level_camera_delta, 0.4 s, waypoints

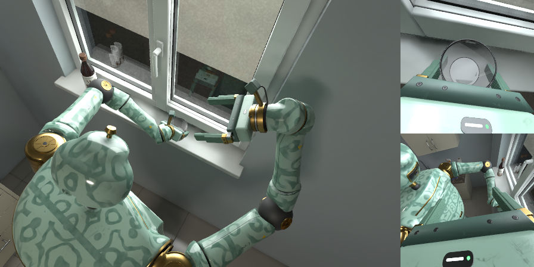R 82 558 396, -85 46 25, 29 2 96, 110. L 23 1120 720, 37 70 61, 85 2 -53, 91. Camera 1191, 10 84 53, 99 -12 0

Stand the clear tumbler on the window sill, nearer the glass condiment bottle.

R500500500 L362495572500494500496
